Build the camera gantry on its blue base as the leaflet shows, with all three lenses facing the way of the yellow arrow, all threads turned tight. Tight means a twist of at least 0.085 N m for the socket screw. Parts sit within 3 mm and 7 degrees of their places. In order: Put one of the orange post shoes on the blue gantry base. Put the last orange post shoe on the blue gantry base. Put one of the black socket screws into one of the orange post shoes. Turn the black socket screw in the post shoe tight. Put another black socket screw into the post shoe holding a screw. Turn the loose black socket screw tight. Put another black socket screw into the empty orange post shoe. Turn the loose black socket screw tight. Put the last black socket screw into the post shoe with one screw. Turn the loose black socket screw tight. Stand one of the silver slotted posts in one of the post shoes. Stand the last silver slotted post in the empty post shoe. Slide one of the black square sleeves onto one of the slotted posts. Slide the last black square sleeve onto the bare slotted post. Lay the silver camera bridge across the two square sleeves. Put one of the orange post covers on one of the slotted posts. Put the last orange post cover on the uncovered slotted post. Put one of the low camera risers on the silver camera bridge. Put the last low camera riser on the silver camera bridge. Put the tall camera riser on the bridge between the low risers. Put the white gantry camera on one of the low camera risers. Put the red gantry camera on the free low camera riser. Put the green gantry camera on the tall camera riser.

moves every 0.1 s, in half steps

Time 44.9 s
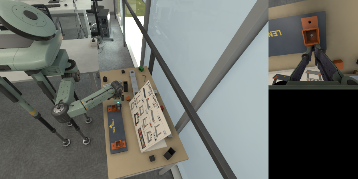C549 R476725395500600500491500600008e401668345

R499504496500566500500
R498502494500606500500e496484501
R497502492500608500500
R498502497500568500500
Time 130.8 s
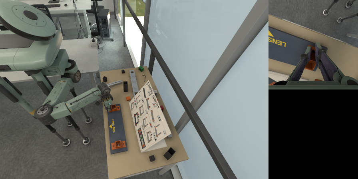C549 R455726390500600500437500577012e378671343

R504500495500398500488
R500500500500482500500e500500500
R497500502500570500500
R496500505500608500500e498478501
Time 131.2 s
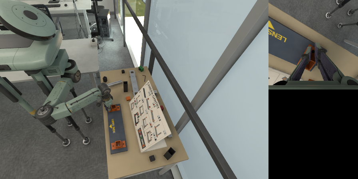C549 R455726390500600500441500581009e378672343

R496500505500608500500
R498500504500568500500
R500498500500520500510
R500498497500458500504
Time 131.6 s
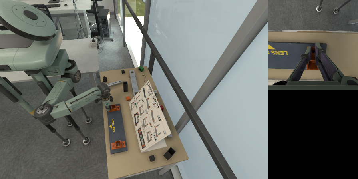C549 R455726391500600500472501596013e378669343

R502500496500408500500e502512499
R504502495500388500500
R504500495498398501487
R502500499498482501500e504500499
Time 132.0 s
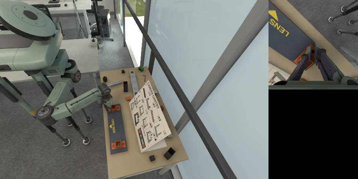C549 R455726390500600500417500555010e378673343

R498500504500568500500
R496500505500608500500e496480501
R497500507502606499500
R498500504500566500500
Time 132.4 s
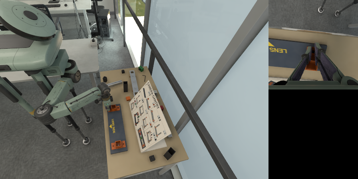C549 R454726391500600499474501596008e378670343

R501500502500518500510
R503500498500458500504e502504499
R504500495500408500500
R504500495500384500500e502516499
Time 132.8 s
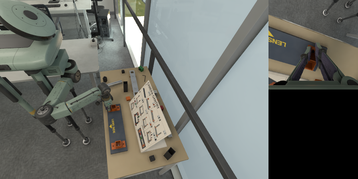C549 R455726390500600500438500578012e378671343

R504500495500390500500
R505500497500430500500
R502500499500474500500
hold
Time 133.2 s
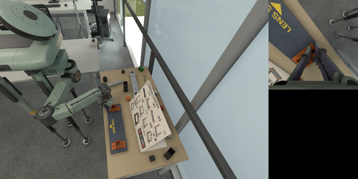C549 R456726390500600500411500545012e379673343

hold
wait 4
R499500498
hold
hold
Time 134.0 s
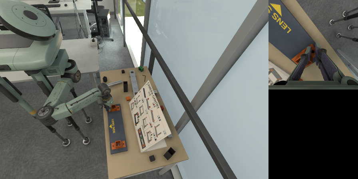C549 R455726390500600500411500546012e378673343

hold
R500500503500548500488e500488500
R496500505500598500500
R496500505500612500500e498482501
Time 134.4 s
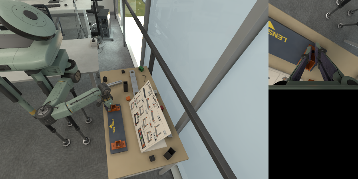C549 R455726390500600499441501581009e378671343

R497500507502608499500
R498500504500568500500
R500500500500518500504
R500500497500456500500e500502500
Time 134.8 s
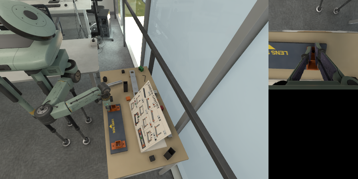C549 R455726391500600499472501596012e378669343

R502500496501408502500
R504502495501386502500e504514499
R505502497500398500487
R502500499499482498500
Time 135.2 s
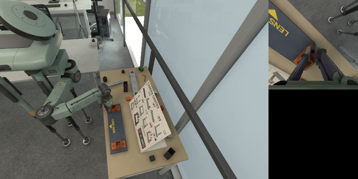C549 R455726390500600500417500555010e378672343

R497498502500570500500e497490500
R496498505500608500500
R496498505500606500500e498480501
R498498504500566500500
